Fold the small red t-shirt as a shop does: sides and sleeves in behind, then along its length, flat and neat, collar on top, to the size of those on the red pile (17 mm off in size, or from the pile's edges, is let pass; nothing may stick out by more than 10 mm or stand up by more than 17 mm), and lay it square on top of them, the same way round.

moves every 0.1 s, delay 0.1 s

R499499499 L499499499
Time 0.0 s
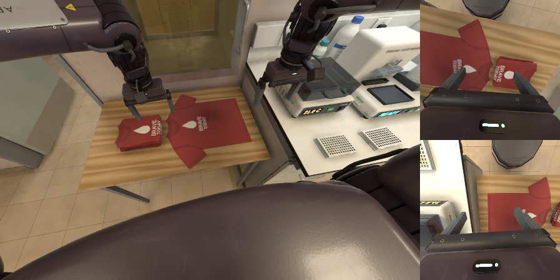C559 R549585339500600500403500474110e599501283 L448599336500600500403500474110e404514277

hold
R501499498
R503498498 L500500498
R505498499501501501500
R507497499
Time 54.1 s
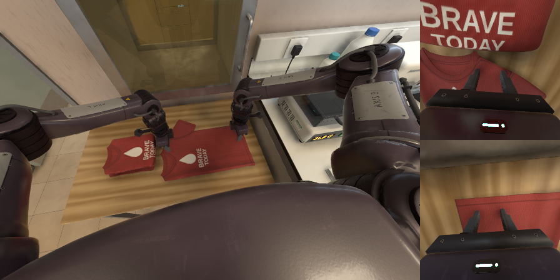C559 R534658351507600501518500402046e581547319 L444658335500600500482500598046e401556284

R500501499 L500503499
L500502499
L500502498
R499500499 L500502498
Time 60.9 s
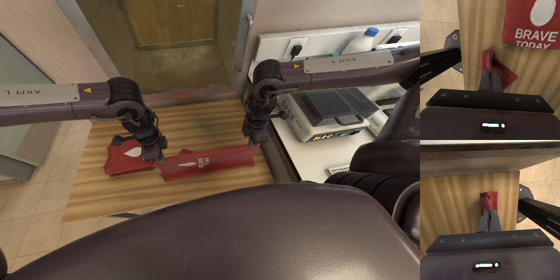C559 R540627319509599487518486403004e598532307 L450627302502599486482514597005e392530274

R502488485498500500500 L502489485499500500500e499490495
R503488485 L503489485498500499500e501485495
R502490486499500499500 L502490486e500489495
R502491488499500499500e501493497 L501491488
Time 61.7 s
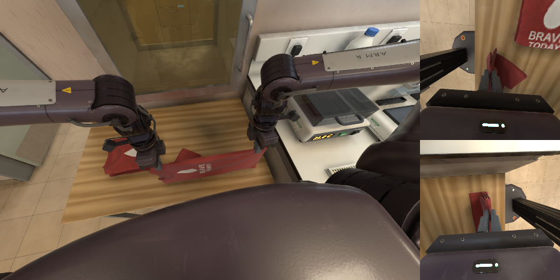C559 R542620310510598484518482403004e601527302 L452620293503598483482517597005e391523271

R500499499
hold
hold
hold
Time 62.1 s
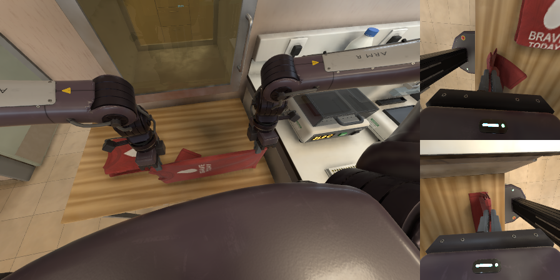C559 R542620310510598484518482403004e601527302 L452620293503598483482517597005e390523270

hold
hold
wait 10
R499501499 L500500500
R498503500 L499502500500500499500
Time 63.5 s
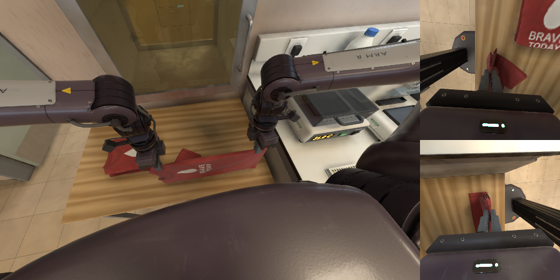C559 R542620310510598484518482403004e601527302 L452620293503598483482517597005e390523270

R498504501 L499504501
R499504501 L499504502
R499505502500501499500 L499505503499500500500
R499505504499501499500 L499506503
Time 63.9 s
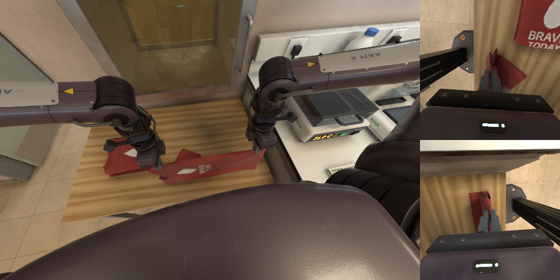C559 R541622310510598483518482403004e600527304 L452622294503598483482518597005e391525271

R499505506499500500500 L499505505499500500500
R499504507 L498504507499500499500
R498503508499500500500 L498503508499500499500
R498503508 L498503509499500500500
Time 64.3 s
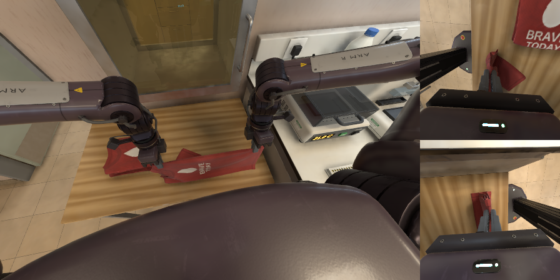C559 R541624313510598482518481404004e598528305 L451624296504598481482520596005e391526272

R498503509499500500500 L497503509499500500500
R498503509 L498503509499500500500
R498503508499500499500 L498503509499500500500
R498503508499500499500 L498504508499500500500
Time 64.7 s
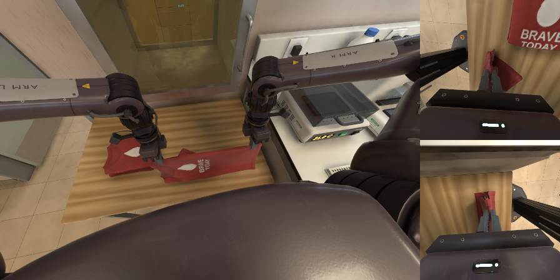C559 R540626317510598480518479404004e596528307 L450626301504598479482521596005e393527274

R498504507498500500500 L498505506498500500500
R498506506498500500500 L498506505498500499500
R499507505498500499500 L499507505498500499500
R499507504 L499507505498500500500
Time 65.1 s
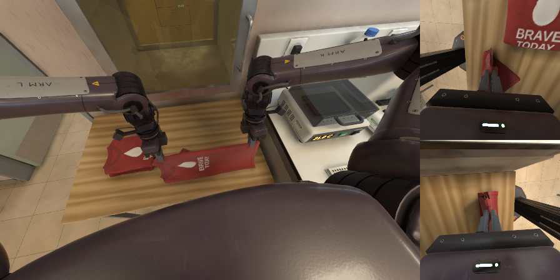C559 R539629321511597477517476405004e591529310 L450629305505597476482525595005e396529277

R498507504498500500500 L498508505498500500500
R499508505497500500500 L498508504498500499500
R499509504497500499500 L499509504498500499500
R499509504498500499500 L499509504497500500500
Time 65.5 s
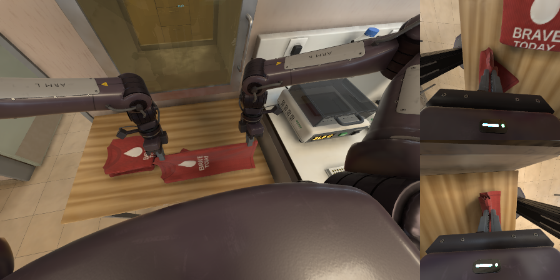C559 R539632324512596473517472406004e588530313 L449632307506596473482528594005e398531280

R499509504498500500500 L499510504497500500500
R499509504497500500500e486503508 L499510504498500499500
R499509504497500499500 L499509503497500499500
R498509504498500499500 L498509503497500500500
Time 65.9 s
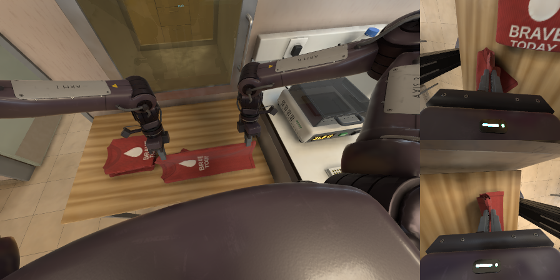C559 R538636326512595470517468407004e585531315 L449636309506595469483532593005e400534282

R498509504497500500500 L498509504497500500500e511504508
R499509504497500500500 L499509504497500499500
R499508505498500499500 L499508505498500499500
R499507505498500499500 L499508505498500500500
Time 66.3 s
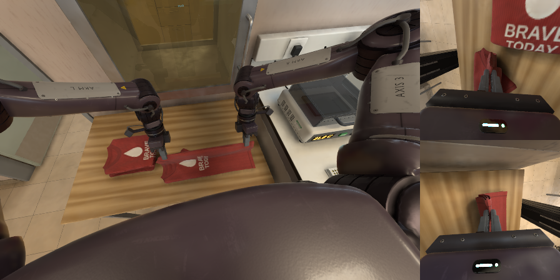C559 R538641328513593466517464408004e580534318 L449641311507593464483537592005e404536285

R498506505498500500500 L498507505498500500500
R498506505497500500500 L498506505497500499500
R499506506497500499500 L498505506497500499500
R498505507498500499500 L498505507498500500500
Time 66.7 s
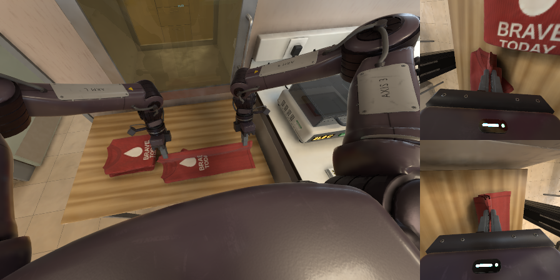C559 R537644331514591461517459410004e574537321 L448644314508591460483541590005e409540288

R498504508498500500500 L498505508498500500500
R498503508497500500500 L498504508497500500500
R499504508498500499500 L498504508497500500500
R499503508498500499500 L498503508498500499500
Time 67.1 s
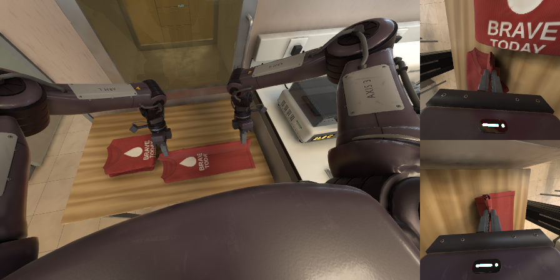C559 R537646335515590458516456412004e570538322 L447646318508590457483544588005e414542290

R499501504 L498501505
R499500500 L499500500
hold
L500499498
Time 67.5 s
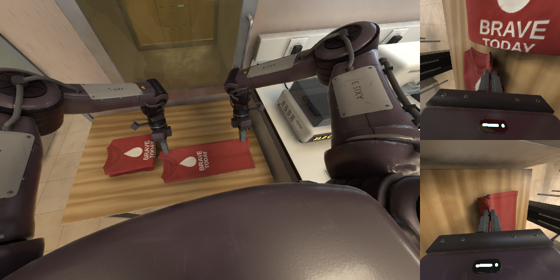C559 R537648337515589456516454413004e567540323 L447647320509589455484546587005e417543292

hold
hold
hold
hold
R500497498 L499498497
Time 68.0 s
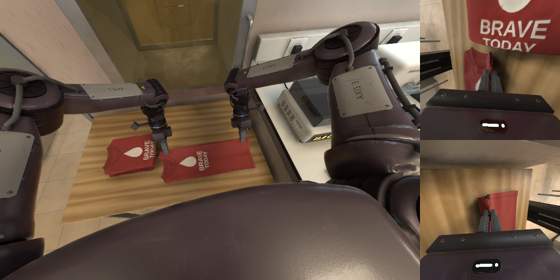C559 R536648337515589456516454413004e567540323 L447647320509589455484546587005e417543292

R500496497 L499497496
R500496495499500500500 L500496495499500500500
R501495493 L501495494
R501495493499500500500 L501496492499500500500
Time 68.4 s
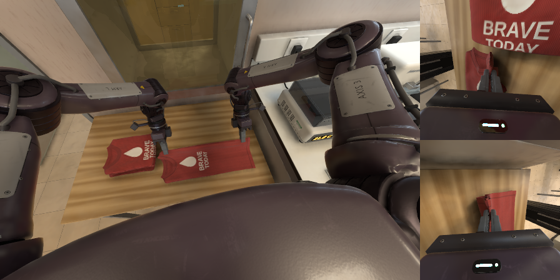C559 R537646335515588455516453413004e568539323 L447646319509588454484547587005e416542291

R501496492499500500500 L500496491499500500500
R501497491 L500497491498500500500
R501497491498500499500 L501498491
R501499491 L502500490498500500500
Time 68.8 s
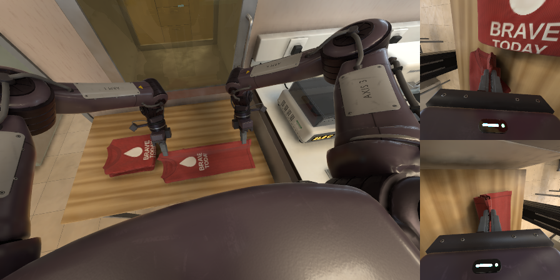C559 R537645332515587454516452414004e569539322 L448645316509587452484549586005e415542291

R501501490498500499500 L501501490498500499500
R501501491498500500500 L501502491498500499500
R501502493498500500500 L500502493498500500500
R501504496498500500500 L500503496498500500500
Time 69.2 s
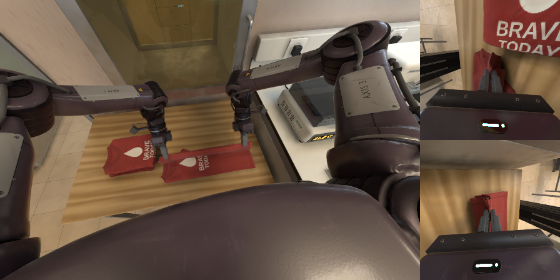C559 R538646329516586451516449415004e570539322 L448646313509586450484551584005e414543291

R500505499498500499500 L500505498
R499505500 L500506500499500500500
R499506501 L499506501
R500505501500500500500 L499505500
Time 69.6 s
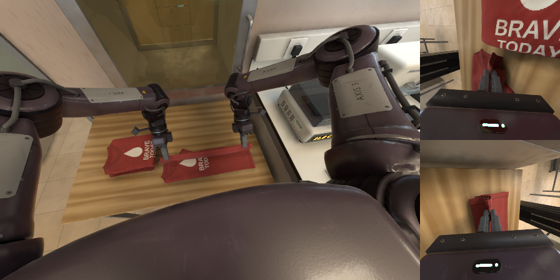C559 R538648329517585450515447416004e568541323 L448648313509585448484553583005e416544291

R500503500 L499504500
hold
R499500499
hold
hold
